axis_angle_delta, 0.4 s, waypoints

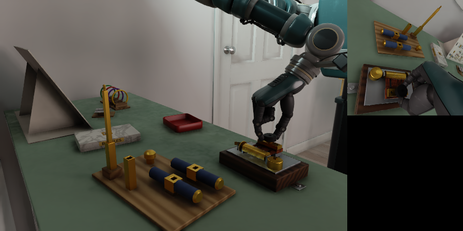R 399 3 917, 0 -1 -100, 85 -52 0, 9, tips 12 31 123, 16 65 125, 6 45 63, -10 43 56, -22 42 51. Base. Camera 905 354 1143, -55 -79 -29, -82 58 -2

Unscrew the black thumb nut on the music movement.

position: 0.3 0.0 0.0; rotation: 0.01 0.01 1.00 51.2; gripper: 0.0; thumb: 0.6 2.5 -0.9; index: 0.4 -2.8 -1.1; middle: 0.0 0.0 0.0; ring: 0.0 0.0 0.0; little: 0.0 0.0 0.0
base: 0.0 0.0 0.0
